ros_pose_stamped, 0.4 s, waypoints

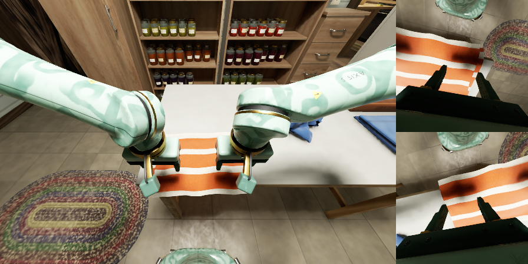R 375 -98 84, 10 0 -99, -1 100 -1, 69. L 371 98 83, 11 0 -99, -1 100 0, 69. Base. Head 0 49. Camera 199 0 427, 66 0 -75, 0 -100 0
right_pose: {position: {x: 0.3750, y: -0.0976, z: 0.0838}, orientation: {x: -0.003, y: 0.999, z: -0.002, w: 0.051}}
right_gripper: {position: 0.0695}
left_pose: {position: {x: 0.3706, y: 0.0983, z: 0.0830}, orientation: {x: -0.003, y: 0.999, z: 0.001, w: 0.053}}
left_gripper: {position: 0.0693}
base: {forward: 0.0000, left: 0.0000, turn_left: 0.000}
head: {pan: 0.002, tilt: 0.849}

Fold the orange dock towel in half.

right_pose: {position: {x: 0.4123, y: -0.0963, z: 0.0869}, orientation: {x: -0.003, y: 1.000, z: -0.002, w: 0.022}}
right_gripper: {position: 0.0665}
left_pose: {position: {x: 0.3718, y: 0.0973, z: 0.0826}, orientation: {x: -0.003, y: 0.999, z: 0.001, w: 0.053}}
left_gripper: {position: 0.0663}
base: {forward: -0.0001, left: 0.0000, turn_left: 0.000}
